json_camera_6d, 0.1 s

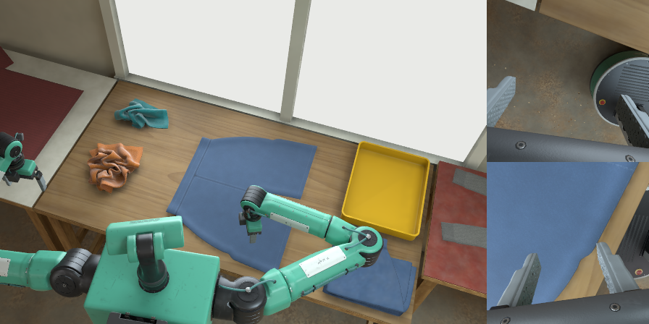R 27 245 1859, -3 59 80, 14 80 -58, 62. L -730 75 1773, -3 59 81, 99 15 -7, 110. Base. Camera 1780, 3 -59 -81
{"right": {"position": [0.027, 0.245, 1.859], "rotation": [0.990, -0.094, 0.108, 0.140, 0.799, -0.585], "gripper": 0.062}, "left": {"position": [-0.730, 0.075, 1.773], "rotation": [0.159, -0.793, 0.588, 0.987, 0.146, -0.070], "gripper": 0.110}, "base": [0.000, 0.000, 0.000]}

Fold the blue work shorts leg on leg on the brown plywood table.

{"right": {"position": [0.050, 0.274, 1.864], "rotation": [1.000, 0.018, 0.025, 0.001, 0.804, -0.595], "gripper": 0.058}, "left": {"position": [-0.730, 0.075, 1.773], "rotation": [0.159, -0.793, 0.587, 0.987, 0.147, -0.069], "gripper": 0.110}, "base": [0.000, 0.000, 0.000]}
